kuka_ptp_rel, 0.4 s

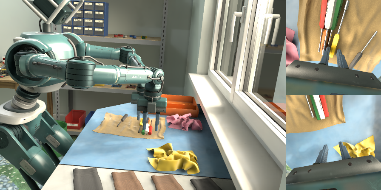R joints 95 39 -100 87 94 -82 -43, 519 -202 817, 0 1 -100, 100 0 0, 36. L joints 87 16 -98 86 87 -81 -19, 472 24 768, 1 0 -100, -100 0 -1, 23. Torso joints 266. Base. Camera 541 -1229 1242, -6 96 -28, 100 7 6

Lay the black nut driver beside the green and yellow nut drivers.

L: PTP_REL {A1 0.21, A2 0.10, A3 0.16, A4 0.23, A5 0.13, A6 -0.25, A7 0.10}
L: GRIP(22.5)
